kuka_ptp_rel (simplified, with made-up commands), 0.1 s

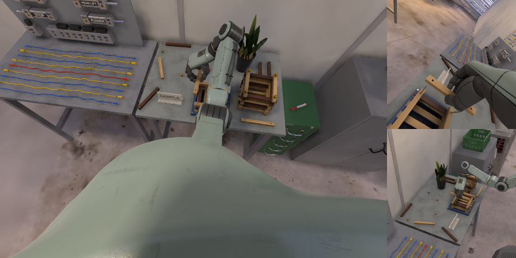R joints 24 43 65 36 -108 -84, 682 -152 198, -1 -4 -100, 32 94 -4, 13, tips 21 42 148, 28 74 147, 5 73 145, -14 49 80. Torso joints 779. Base. Camera 91 -12 878, 43 -8 -90, -19 -98 0

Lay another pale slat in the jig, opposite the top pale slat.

PTP_REL {A1 0.10, A2 -0.26, A3 0.57, A4 0.07, A5 -0.29, A6 0.11}
GRIP(0.0)
